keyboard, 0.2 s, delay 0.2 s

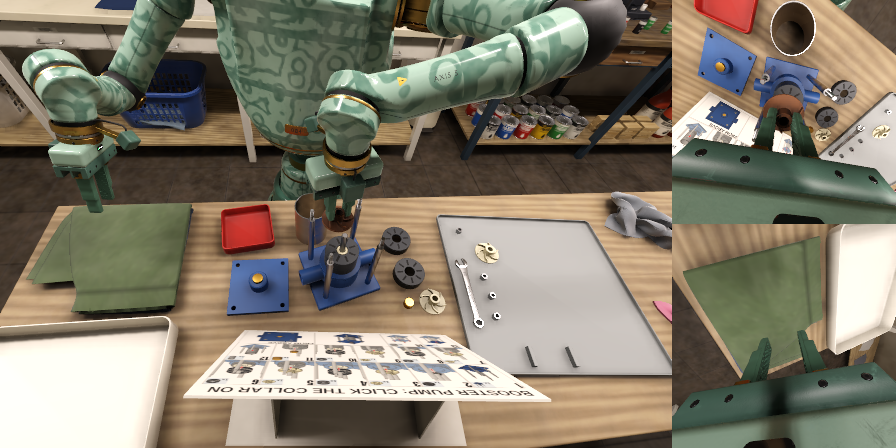R -412 488 387, -7 94 -33, 11 -33 -94, 38. L 39 438 349, 0 100 0, 93 0 37, 21. Base. Camera 660, 6 81 59, 100 -8 0

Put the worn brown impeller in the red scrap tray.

L> a41 f6 w18 x21
